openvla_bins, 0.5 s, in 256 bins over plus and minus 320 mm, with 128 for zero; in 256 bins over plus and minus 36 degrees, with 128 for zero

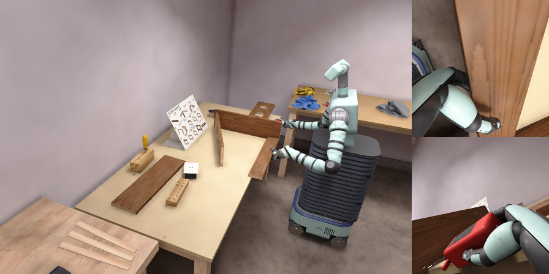R 609 -107 2450, -45 41 -79, -79 -60 15, 37, tips 13 16 105, 17 67 106, 3 64 105. L 467 107 2065, -29 -45 85, 1 -89 -47, 48, tips 13 -9 104, 18 -70 105, 3 -70 106. Base. Camera 1787, 4 -88 -47

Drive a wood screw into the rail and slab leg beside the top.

128 128 128 128 128 128 71 128 128 128 128 128 128 128 128 128 128 128 128 128 128 128 94 128 125 128 128 132 128 128 133 128 128 128 128
